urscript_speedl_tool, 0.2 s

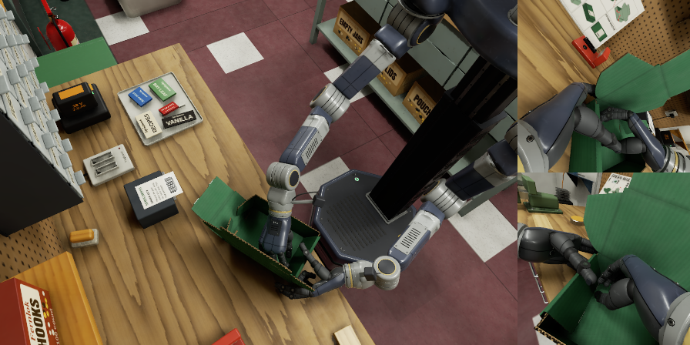R 122 986 262, 27 91 -31, -43 -17 -89, 16, tips 15 31 124, 21 61 126, 4 62 125, -12 62 122, -28 65 109. L 130 945 233, -82 8 57, 52 -31 80, 96, tips 15 12 123, 24 -106 124, 7 -106 125, -10 -40 66, -22 -39 59. Base. Camera 1899, 4 88 47, 100 -5 0

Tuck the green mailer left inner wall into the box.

speedl(in_tool([0.000, 0.000, 0.000, 0.00, 0.00, 0.00]), a=5) # right
rq_move(190) # right
set_thumb([0.000, 0.000, 0.000]) # right
set_index([0.005, 0.000, -0.003]) # right
set_middle([0.000, 0.000, 0.000]) # right
set_ring([0.000, 0.000, 0.000]) # right
set_little([0.000, 0.000, 0.000]) # right
speedl(in_tool([0.000, 0.000, 0.000, 0.00, 0.00, 0.00]), a=5) # left
rq_move(0) # left
set_thumb([0.000, -0.010, 0.005]) # left
set_index([0.000, 0.005, 0.003]) # left
set_middle([0.000, 0.000, 0.000]) # left
set_ring([0.000, 0.000, 0.000]) # left
set_little([0.000, 0.000, 0.000]) # left
set_base([0.000, 0.000, 0.00])
